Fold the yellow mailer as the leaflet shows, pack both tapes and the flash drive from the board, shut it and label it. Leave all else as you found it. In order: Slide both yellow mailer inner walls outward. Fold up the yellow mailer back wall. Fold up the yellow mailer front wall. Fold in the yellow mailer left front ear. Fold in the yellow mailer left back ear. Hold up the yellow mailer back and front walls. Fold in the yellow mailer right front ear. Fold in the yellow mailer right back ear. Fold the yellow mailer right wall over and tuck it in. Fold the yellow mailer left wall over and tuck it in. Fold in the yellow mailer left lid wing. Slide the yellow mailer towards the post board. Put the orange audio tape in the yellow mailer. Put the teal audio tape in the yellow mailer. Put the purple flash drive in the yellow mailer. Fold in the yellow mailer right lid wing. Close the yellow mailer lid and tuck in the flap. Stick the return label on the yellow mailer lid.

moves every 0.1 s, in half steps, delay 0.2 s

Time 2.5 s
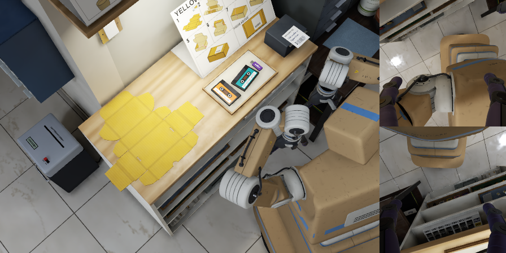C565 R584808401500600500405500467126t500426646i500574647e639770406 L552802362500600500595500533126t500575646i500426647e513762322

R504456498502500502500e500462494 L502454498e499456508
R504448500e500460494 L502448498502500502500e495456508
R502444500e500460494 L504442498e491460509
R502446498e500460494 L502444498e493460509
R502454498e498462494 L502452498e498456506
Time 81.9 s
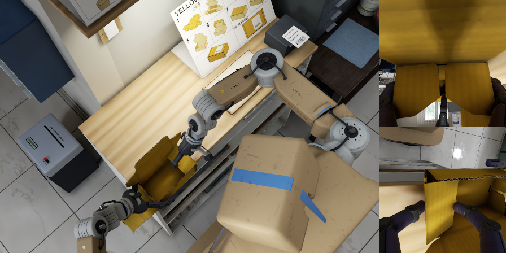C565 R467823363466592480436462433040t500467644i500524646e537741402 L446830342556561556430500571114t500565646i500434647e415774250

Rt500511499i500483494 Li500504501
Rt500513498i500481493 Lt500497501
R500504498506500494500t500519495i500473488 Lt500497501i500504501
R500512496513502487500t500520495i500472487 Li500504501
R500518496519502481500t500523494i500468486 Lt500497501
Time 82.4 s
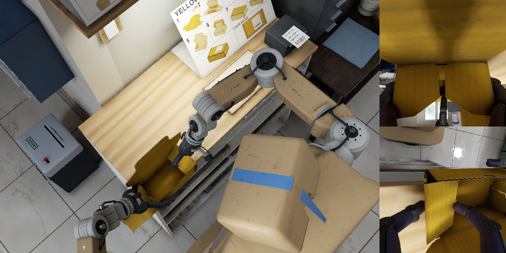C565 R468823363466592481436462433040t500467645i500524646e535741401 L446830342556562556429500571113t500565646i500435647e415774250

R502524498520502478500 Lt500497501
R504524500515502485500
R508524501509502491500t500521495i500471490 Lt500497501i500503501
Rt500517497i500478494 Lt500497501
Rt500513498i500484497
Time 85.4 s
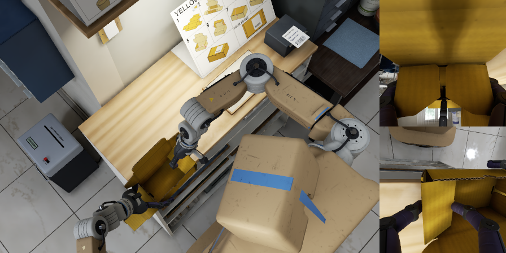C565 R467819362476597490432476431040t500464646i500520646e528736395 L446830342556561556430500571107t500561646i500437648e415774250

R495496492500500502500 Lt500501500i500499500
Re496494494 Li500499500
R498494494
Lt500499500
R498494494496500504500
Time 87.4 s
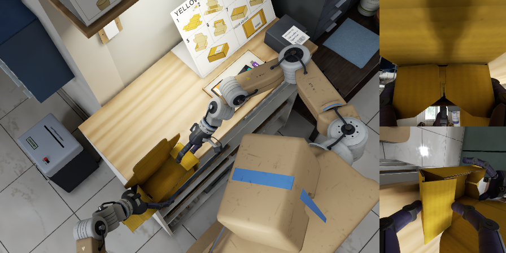C565 R469818365444571458451430448043t500461646i500521646e560753412 L446829342556561556429500571115t500564646i500432647e415773249

R515504511t500518498i500483492e518502505 Li500501501
R519504513t500516498i500484493 L508502503496502504500i500502501
R519502515t500514498i500484493 L506504502494502506500t500498501i500505502
R515502509t500512498 L504504500492500507500t500495502i500510503
R508500503 L502504500492500507500t500494501i500508502
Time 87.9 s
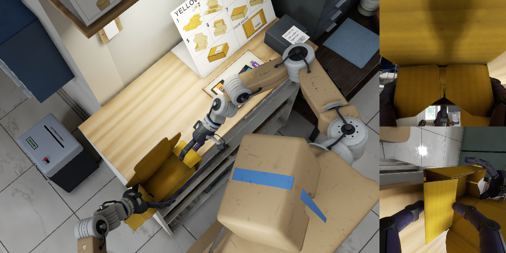C565 R473819368443569457453429448042t500466646i500524646e564753413 L447830342555563555430499571114t500563646i500433647e415774251

Lt500494501i500507501
R502496498500500502500t500511498 Lt500494501i500506501
Lt500492501i500508501
Ri500483494 Lt500491501i500510501
Lt500490500i500511501
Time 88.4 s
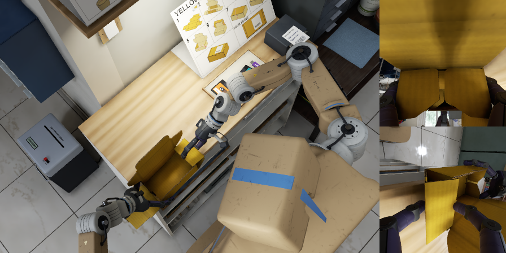C565 R474819369442569456453428449042t500466646i500524646e566753413 L447831343553567552430500571102t500559647i500440649e415773252

Lt500490500i500512501
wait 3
R502504500t500513498i500480493
R500512500t500520495i500472487
R500514502i500471487
R500514502t500515497i500477491
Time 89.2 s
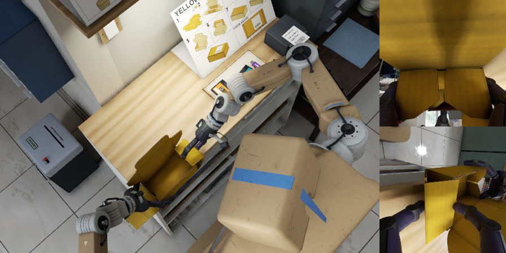C565 R474821369442569456453428449041t500466646i500524646e566754413 L447831342553567552430500571101t500558646i500441648e415773252

R500510500t500505499i500492498
R502504500500500502500t500499500i500502501
R512502503493500513500t500498500
R523500508484502525500
R527492514477502534500
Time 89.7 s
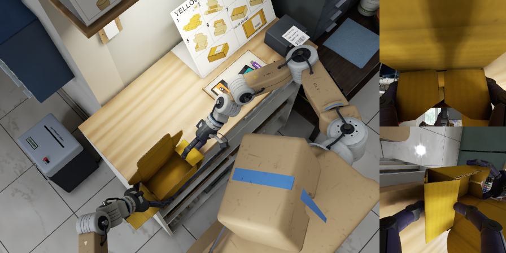C565 R474822370439565454456425450044t500465646i500526646e568756413 L447832342553567552430500571101t500558646i500441648e415773253

R525484516475502538500t500503500
R515484507482500529500t500504500i500499499
R502486498491500517500t500506500
R489484487498500500500
R483484481505500490500t500506499i500496498
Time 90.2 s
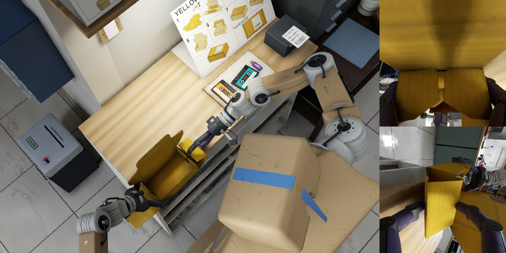C565 R478820372426541446476410464048t500465646i500529647e581764411 L447831342553567552430500572101t500558646i500440648e415773253

R478484478513498483500t500507499i500494498
R478486476514498479500t500504499i500496499
R476488474516500477500t500506499i500490498e438460507
R478490476516500477500t500511498i500483496e434460503
R485494483511500485500t500519496i500474493
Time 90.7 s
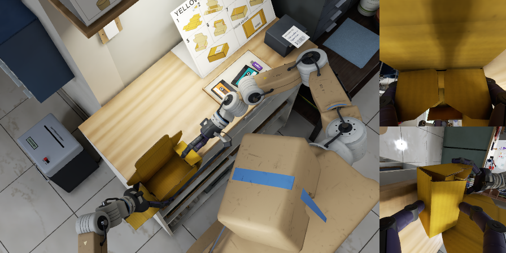C565 R473817367434557451463418455055t500462646i500534647e571758413 L446831342553567552430500571101t500558646i500440648e415773252

Rt500526494i500465488
Rt500527494
Rt500523495i500470489
Rt500519496i500478492
Rt500515498i500484495
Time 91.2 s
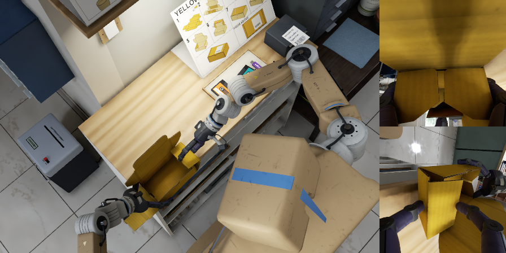C565 R472818366438565455457425451048t500464645i500528647e566754413 L446831342553567552430500571101t500558646i500440648e415773252

R497496492498500500500t500511499i500490497 L508498503500500502500t500489501i500516502
R500502498505500490500t500509499i500493497 Lt500487501i500518502
R504510502514500479500t500508499i500493497 Lt500490501i500514502
R504512504520500474500 Lt500497501i500505501
R504510504520502476500t500508500i500492498 Lt500501500i500499500
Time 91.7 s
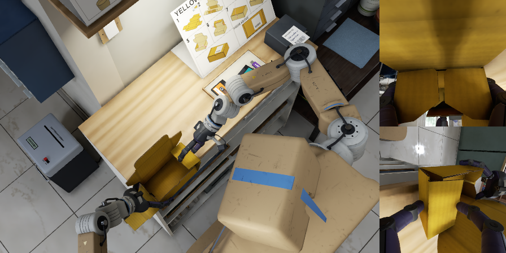C565 R472819367444572458451431447048t500464646i500529647e562752413 L446831342553567552430500571101t500558646i500440648e415773252

R504506502519502483500 Lt500503500i500496500
R504504502513502487500 Lt500505500i500494500
Rt500502499i500497499 Lt500508500i500491500
Ri500498500 L502496498t500509500i500491499
R502498500502500500500t500500499i500499500 L497492492502500498500t500508499
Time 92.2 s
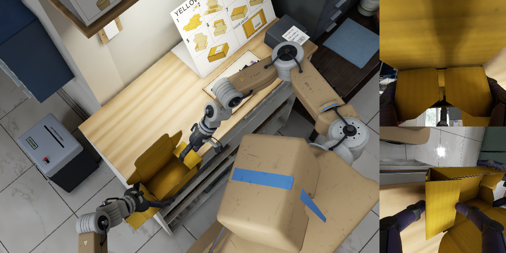C565 R473821367455583469442446439044t500467646i500527646e553747411 L447831342553567552430500571114t500564646i500433648e415773253

R502498500i500500501 L491490483506500494500t500506499i500497499
L484488479508498493500t500503499i500499499
L482490479508498493500t500493501i500504501
L489494487t500485503i500512504
Rt500500501i500501500 L496500494t500481503i500520505
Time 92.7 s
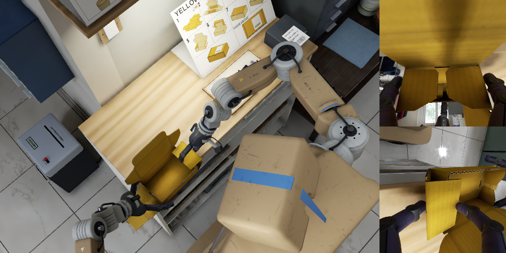C565 R473821368455584469442446439045t500467645i500528647e553746411 L444829339555562555429500571126t500572645i500428647e415772247

Lt500498499i500508499
Lt500507499i500497498
Rt500499500 Lt500501500i500501500
Rt500502500i500502500 Lt500490502i500514502
Lt500484501i500521502
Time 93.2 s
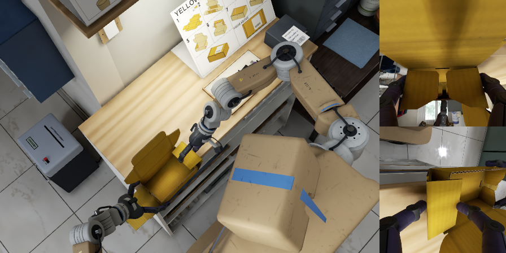C565 R473822368455584469442446439046t500467646i500530647e553746411 L443830338556562556429500571112t500565647i500436648e415772247

hold
Lt500488501i500518501
Ri500501500 Lt500488501i500517501
Lt500488500i500518500
R502498500 Li500517500
R504498502 L502498500t500490500i500515500
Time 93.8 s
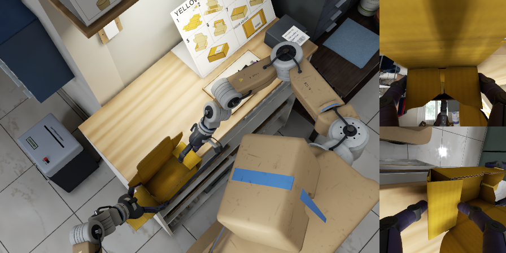C565 R473822368455584469442446439046t500468646i500531647e553746411 L443830338556562556429500571099t500558647i500442649e415772247

L500498500t500492501i500511501
Ri500499500 Lt500495501i500507501
R502498500 Lt500498500i500503500
Lt500499500i500501500
Lt500500499i500501500
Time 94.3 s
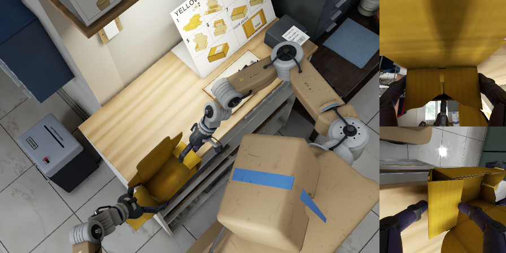C565 R473822368455584469442446439047t500469646i500532647e553747411 L443830338556562556430500571100t500558647i500441648e415772247

R502498500i500499500 Li500499500
Lt500501500
Ri500498500 Lt500500501
Lt500498501i500504501
Lt500495501i500508501
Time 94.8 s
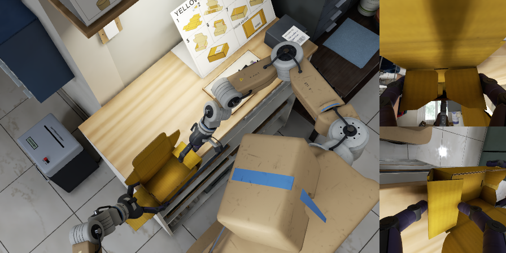C565 R473822368455584469442446439047t500469646i500532647e553747411 L443830338556562556429500571106t500561646i500438647e415772247

R504496502491498509500 Lt500492501i500513502
R508492503476496524500 Lt500491501i500515502
R508488503472496530500 Li500514502
R502486500476498526500
R493486492487498515500 Li500512501
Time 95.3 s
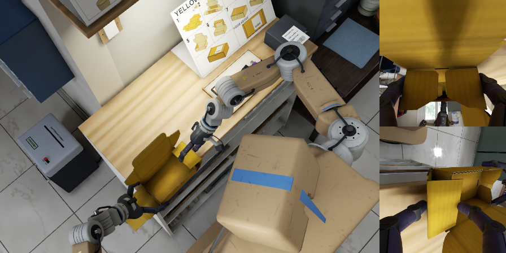C565 R473821368447575460449435444047t500468646i500531647e562752413 L442830338556562556429500571102t500559646i500440648e415772247

R489488487496500504500 Li500510501
R485490481504500498500t500504499 Lt500494501i500508501
R482492479508500493500t500505499i500495499 Lt500496501i500505501
R487492483506500494500t500507499 Lt500497500i500503500
Rt500508499i500493498 Lt500498500i500502500
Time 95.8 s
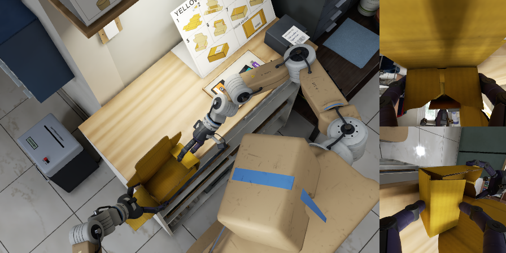C565 R471818366443569456454429448054t500464647i500535647e561753412 L442830338556562556429500571101t500559646i500441648e415772247

R500496496t500509499i500492498 Lt500499500i500502500
Rt500510499i500491498 Li500501500
Rt500510498i500491498 Lt500500501i500501500
Ri500490498 Lt500499500i500501500
Rt500509498 Lt500499500
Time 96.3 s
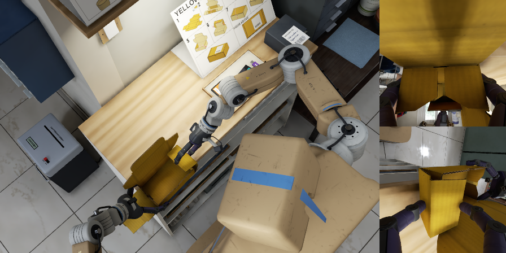C565 R469818365445571457452431446051t500466646i500534647e559752412 L442830338556562556429500571104t500560646i500439647e415772247

Ri500489498 L504498500i500503501
Rt500507499 Li500504501
Ri500489498 Lt500498500i500505501
R502500500506500496500 Li500505501
R502504502513500487500t500506499i500491498 L502500500
